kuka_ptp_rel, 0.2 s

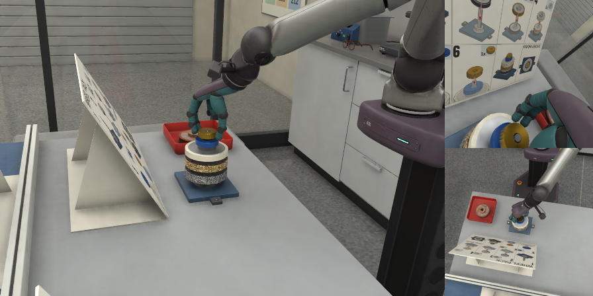R joints -43 48 -60 100 13 32 54, 571 -88 142, 1 0 -100, 44 -90 0, 49, tips 13 15 124, 25 78 125, 7 80 126, -10 42 57, -22 41 51. Torso joints 718. Base. Camera 935 792 504, -38 -84 -39, -92 40 5

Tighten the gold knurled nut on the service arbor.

PTP_REL {A1 -0.47, A2 -0.74, A3 -0.92, A4 -0.57, A5 -0.46, A6 1.51, A7 0.08}
GRIP(67.7)
SET_thumb({thumb_x 0.5, thumb_y -0.4, thumb_z 0.1})
SET_index({index_x -0.9, index_y 0.9, index_z 0.1})
SET_middle({middle_x -0.5, middle_y 0.5, middle_z -0.5})
SET_ring({ring_x 0.0, ring_y -0.1, ring_z 1.7})
SET_little({little_x 0.0, little_y -0.1, little_z 1.6})
